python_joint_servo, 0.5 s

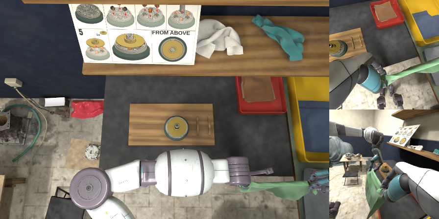R joints 145 74 -121 123 -41 48 150, 511 -185 291, -30 32 -90, 44 88 17, 0, tips 21 51 152, 30 68 155, 6 67 154. L joints 118 55 -93 133 95 -72 101, 468 54 220, -57 -46 -68, -71 -14 69, 0, tips 23 -53 151, 31 -71 154, 6 -66 152. Torso joints 451. Base. Camera 458 383 1209, 25 5 -97, 19 -98 0
right.servo_j([2.524, 1.286, -2.116, 2.150, -0.720, 0.845, 2.616])
right.gripper.move(0.000)
right.move_thumb(0.021, 0.051, 0.152)
right.move_index(0.030, 0.068, 0.155)
right.move_middle(0.006, 0.067, 0.154)
left.servo_j([2.056, 0.958, -1.625, 2.313, 1.657, -1.262, 1.765])
left.gripper.move(0.000)
left.move_thumb(0.023, -0.053, 0.151)
left.move_index(0.031, -0.071, 0.154)
left.move_middle(0.006, -0.066, 0.152)
torso.move(0.451)
base.move(0.000, 0.000, 0.000)

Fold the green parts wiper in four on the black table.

right.servo_j([2.450, 1.248, -2.161, 2.130, -0.748, 0.810, 2.569])
right.move_thumb(0.023, 0.060, 0.149)
right.move_index(0.030, 0.060, 0.152)
right.move_middle(0.006, 0.065, 0.153)
left.servo_j([1.968, 0.952, -1.675, 2.275, 1.608, -1.205, 1.727])
left.move_thumb(0.024, -0.065, 0.146)
left.move_index(0.030, -0.057, 0.149)
left.move_middle(0.006, -0.064, 0.151)
torso.move(0.452)
